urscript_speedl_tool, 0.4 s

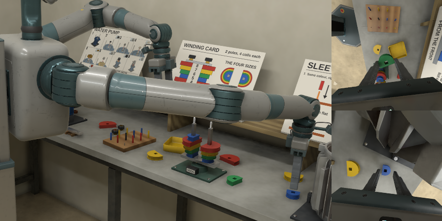R 459 650 1393, 0 100 0, -36 0 -93, 48. L 21 484 1740, 12 99 -8, 52 1 85, 57. Base. Camera 707, 1 29 96, 100 -5 0

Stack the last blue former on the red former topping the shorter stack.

speedl(in_tool([0.000, 0.000, 0.000, 0.00, 0.00, 0.00]), a=5) # right
rq_move(159) # right
speedl(in_tool([-0.242, -0.074, 0.018, 0.07, 0.00, 0.50]), a=5) # left
rq_move(161) # left
set_base([0.000, 0.000, 0.000])
